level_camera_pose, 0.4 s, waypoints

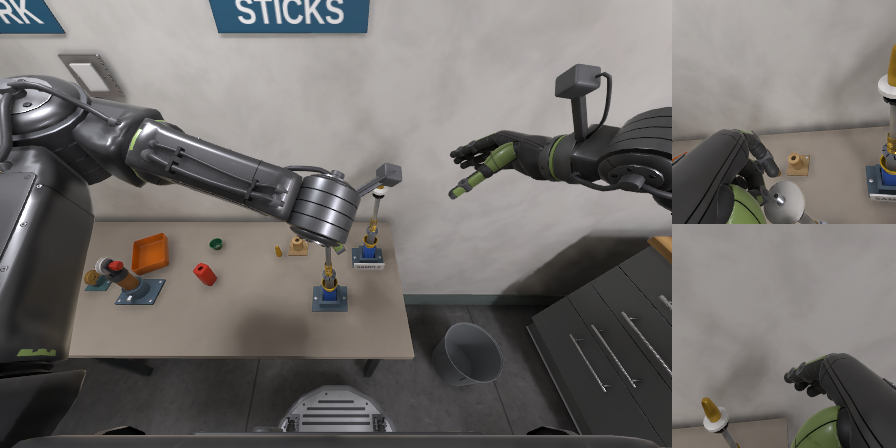R 220 269 360, -63 74 23, 34 0 94, 96, tips 15 -12 123, 21 106 124, 4 106 125, -13 107 122, -28 104 102. L -15 374 298, 19 98 10, 50 -1 -87, 29, tips 16 -16 107, 16 -78 108, 6 -43 73, -10 -40 65, -22 -40 57. Base. Head 0 49. Camera 673, 0 75 66, 100 0 0
R555567340437574523534500594096t500500500i500500500m500500500r500500500l500500500 L496593325519598510550499413029t500500500i500500500m500500500r500500500l500500500 B500500500 E500500

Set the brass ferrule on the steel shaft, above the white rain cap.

L496586325519598510550499413030i500501500m500500501l501501503
